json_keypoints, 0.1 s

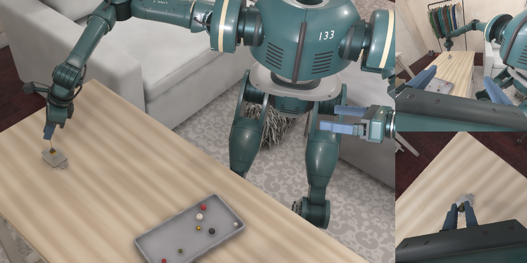R 390 -661 112, 19 -38 -91, -89 -45 0, 17. L 377 102 335, -20 -95 -24, -90 28 -33, 110. Base. Camera 1274 7 1119, -69 -18 -70, -25 97 0
{"right": {"points": [367.0, -615.7, 220.5, 406.3, -653.1, 111.8, 373.3, -669.7, 111.9]}, "left": {"points": [401.9, 216.0, 363.9, 318.9, 120.3, 313.1, 436.0, 84.1, 356.6]}, "base": [0.0, 0.0, 0.000]}

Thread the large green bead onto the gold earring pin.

{"right": {"points": [367.2, -616.7, 217.5, 405.6, -654.5, 108.9, 374.5, -670.2, 108.9]}, "left": {"points": [401.8, 216.1, 363.9, 318.9, 120.4, 313.1, 435.9, 84.1, 356.6]}, "base": [0.0, 0.2, 0.000]}
